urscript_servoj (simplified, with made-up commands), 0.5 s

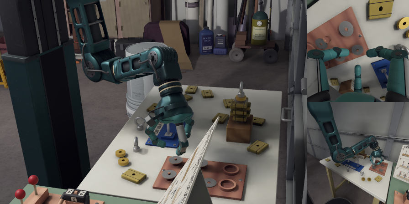R joints 12 5 107 -19 -77 -152, 444 -115 62, 0 0 -100, -74 67 0, 47, tips 0 -33 141, 27 16 137, -27 16 137. Torso joints 729. Base. Camera 904 -974 647, -47 78 -42, 87 50 -5
servoj([0.2147, 0.0865, 1.8741, -0.3316, -1.3467, -2.6538])
rq_move(174)
set_thumb([0.000, -0.033, 0.141])
set_index([0.027, 0.016, 0.137])
set_middle([-0.027, 0.016, 0.137])
set_torso([0.729])
set_base([0.000, 0.000, 0.0000])

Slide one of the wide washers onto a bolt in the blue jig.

servoj([0.2104, 0.0767, 1.8101, -0.3404, -1.2788, -2.6247])
rq_move(173)
set_thumb([0.000, -0.032, 0.137])
set_index([0.028, 0.016, 0.137])
set_middle([-0.028, 0.015, 0.137])
set_base([0.000, 0.000, 0.0005])
